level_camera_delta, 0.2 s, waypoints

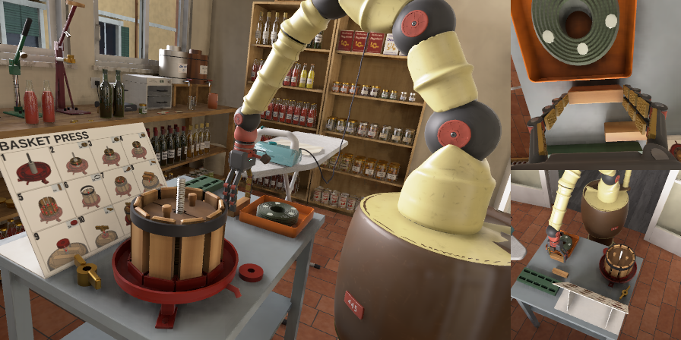R -8 424 1036, 0 100 0, -45 0 -89, 109. Base. Camera 460, 3 29 96, 99 -11 0

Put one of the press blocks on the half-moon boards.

R500487500500500500491 B500500500
